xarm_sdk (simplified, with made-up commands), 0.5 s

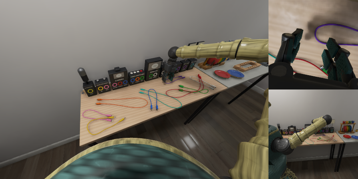R 789 -243 895, -10 -2 -100, 33 -94 -1, 56. Base. Head 5 46. Camera 131 6 1411, 70 6 -72, 8 -100 0
arm.set_servo_cartesian([788.8, -242.7, 895.1, -179.4, 5.7, 19.3])
arm.set_gripper_position(426)
base.move(0.0, 0.0, 0.0)
head.move(4.5, 45.7)

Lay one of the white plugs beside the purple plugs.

arm.set_servo_cartesian([789.4, -244.6, 900.2, -179.5, 5.7, 19.3])
